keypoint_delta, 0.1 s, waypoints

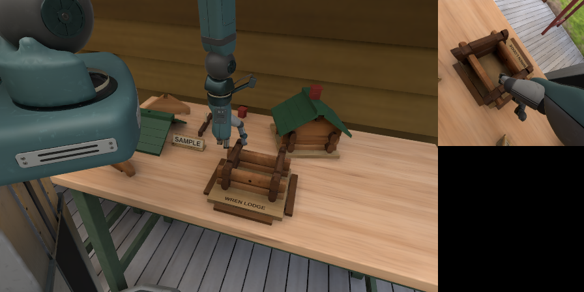R 26 445 690, 6 80 60, -8 60 -79, 0, tips 75 75 84, 22 52 78, 6 34 82. Base. Camera 1375, 1 57 82, 100 -2 0

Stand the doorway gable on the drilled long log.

R501491500498501500498501500t491519496i500505508m499522507 B500500500
